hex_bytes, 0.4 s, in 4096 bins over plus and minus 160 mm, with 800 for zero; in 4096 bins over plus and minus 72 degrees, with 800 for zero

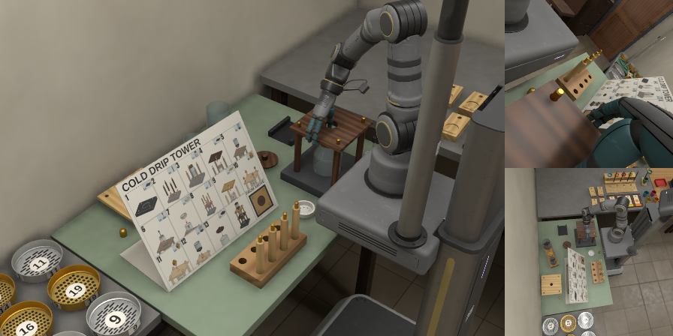R 183 1046 1435, -1 100 4, -63 2 -78, 75, tips 13 -5 105, 20 83 106, 5 83 105. Base. Camera 1237, 0 63 77, 100 1 0

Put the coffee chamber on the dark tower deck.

6A07CC5EA7F7807817109800800800800800800800800800800800800
